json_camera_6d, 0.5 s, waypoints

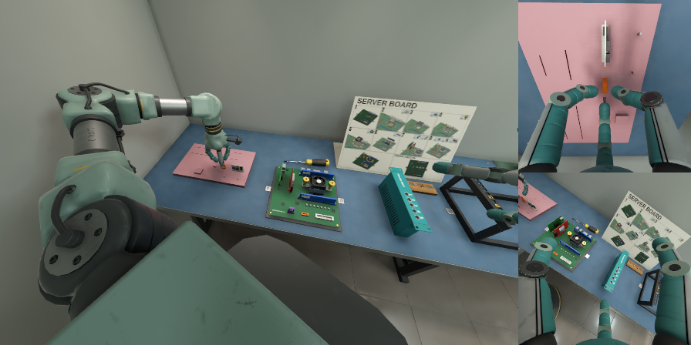R 368 -1 273, -6 -20 98, 99 8 7, 142, tips 0 -82 147, 71 41 147, -71 41 147. L -162 -53 732, 0 67 74, 31 71 -64, 24, tips 0 20 146, 17 -10 147, -17 -10 147. Base. Head 38 48. Camera 576, 0 -66 -75
{"right": {"position": [0.368, -0.001, 0.273], "rotation": [0.091, -0.977, -0.192, 0.994, 0.078, 0.074], "gripper": 0.142, "thumb": [0.000, -0.082, 0.147], "index": [0.071, 0.041, 0.147], "middle": [-0.071, 0.041, 0.147]}, "left": {"position": [-0.162, -0.053, 0.732], "rotation": [0.952, -0.228, 0.205, 0.307, 0.708, -0.636], "gripper": 0.024, "thumb": [0.000, 0.020, 0.146], "index": [0.017, -0.010, 0.147], "middle": [-0.017, -0.010, 0.147]}, "base": [0.000, 0.000, 0.000], "head": [0.659, 0.841]}

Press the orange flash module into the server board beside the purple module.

{"right": {"position": [0.368, -0.001, 0.273], "rotation": [0.091, -0.977, -0.193, 0.994, 0.078, 0.074], "gripper": 0.142, "thumb": [0.000, -0.082, 0.147], "index": [0.071, 0.041, 0.147], "middle": [-0.071, 0.041, 0.147]}, "left": {"position": [-0.162, -0.037, 0.750], "rotation": [0.954, -0.221, 0.201, 0.299, 0.711, -0.637], "gripper": 0.024, "thumb": [0.000, 0.020, 0.146], "index": [0.018, -0.010, 0.147], "middle": [-0.017, -0.010, 0.147]}, "base": [0.000, 0.000, -0.001], "head": [0.659, 0.840]}
